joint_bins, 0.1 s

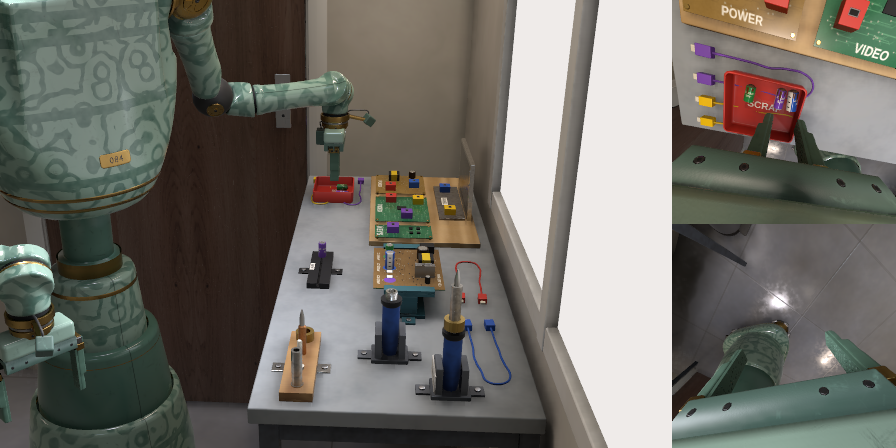R joints 18 42 -56 94 62 -84 68, 318 -261 798, 0 0 -100, 0 -100 0, 110. L joints -24 22 64 88 71 -116 22, 63 636 889, 0 0 -100, 66 -75 0, 31. Torso joints 476. Base. Camera 1349 -665 1501, -65 66 -38, 71 70 0

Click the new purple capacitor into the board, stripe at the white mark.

128 128 128 129 128 127 129 255 132 122 122 141 128 119 142 71 127 128 128 128
